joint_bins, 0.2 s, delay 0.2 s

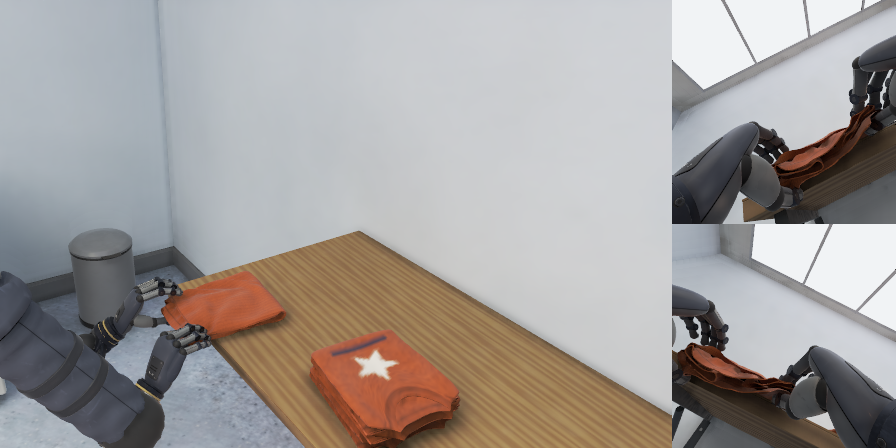R joints 34 12 -107 65 -91 -95 136, 485 18 12, 96 28 -5, 5 1 100, 3, tips 16 35 125, 21 52 126, 6 53 128, -12 48 122, -28 49 109. L joints -9 5 -9 72 -2 61 7, 496 154 9, 97 -25 -5, -5 1 -100, 50, tips 16 -10 125, 20 -76 126, 4 -72 126, -12 -73 121, -28 -71 109. Torso joints 681. Base. Camera 67 -948 769, 56 71 -43, 80 -60 6

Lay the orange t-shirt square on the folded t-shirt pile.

128 128 128 128 128 128 128 0 128 128 128 128 128 128 128 128 128 128 128 128 128 128 128 128 128 128 128 128 128 128 90 128 125 128 127 131 128 128 131 128 128 130 128 128 130 128 128 128 128 128
